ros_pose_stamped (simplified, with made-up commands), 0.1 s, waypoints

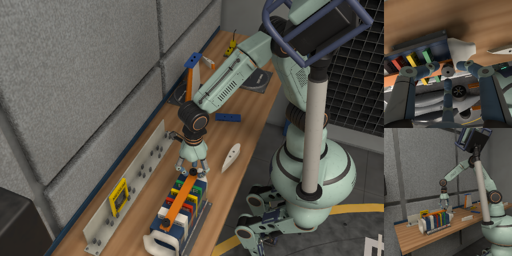R 276 336 175, -1 0 -100, -71 -70 0, 39, tips 0 -27 147, 24 14 146, -24 14 146. Base. Camera -34 1083 1148, 28 -67 -69, -92 -39 0
pose: {position: {x: 0.2764, y: 0.3364, z: 0.1754}, orientation: {x: 0.923, y: -0.386, z: -0.003, w: 0.001}}
gripper: {position: 0.0391}
thumb: {thumb_x: 0.0000, thumb_y: -0.0274, thumb_z: 0.1466}
index: {index_x: 0.0242, index_y: 0.0137, index_z: 0.1464}
middle: {middle_x: -0.0239, middle_y: 0.0136, middle_z: 0.1465}
base: {forward: 0.0000, left: 0.0000, turn_left: 0.000}

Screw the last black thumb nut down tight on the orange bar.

pose: {position: {x: 0.2765, y: 0.3363, z: 0.1753}, orientation: {x: 0.922, y: -0.387, z: -0.003, w: 0.001}}
gripper: {position: 0.0284}
thumb: {thumb_x: 0.0000, thumb_y: -0.0227, thumb_z: 0.1461}
index: {index_x: 0.0194, index_y: 0.0114, index_z: 0.1459}
middle: {middle_x: -0.0190, middle_y: 0.0112, middle_z: 0.1460}
base: {forward: 0.0000, left: -0.0006, turn_left: 0.000}
